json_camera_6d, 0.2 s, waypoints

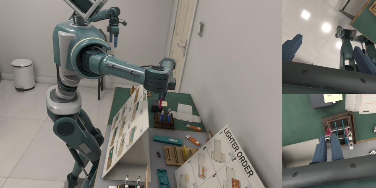R 111 19 1218, -10 78 61, 99 10 3, 10. L -196 -357 1577, -11 88 46, 36 46 -81, 110. Base. Camera 708, 11 -88 -46
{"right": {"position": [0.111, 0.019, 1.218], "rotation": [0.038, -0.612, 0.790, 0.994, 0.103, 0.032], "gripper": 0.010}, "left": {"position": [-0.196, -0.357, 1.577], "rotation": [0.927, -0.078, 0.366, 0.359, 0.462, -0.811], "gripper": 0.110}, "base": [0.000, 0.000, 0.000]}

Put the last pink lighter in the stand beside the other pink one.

{"right": {"position": [0.118, 0.045, 1.209], "rotation": [0.037, -0.609, 0.792, 0.994, 0.102, 0.032], "gripper": 0.007}, "left": {"position": [-0.196, -0.356, 1.578], "rotation": [0.927, -0.078, 0.367, 0.359, 0.462, -0.811], "gripper": 0.110}, "base": [0.000, 0.000, 0.000]}
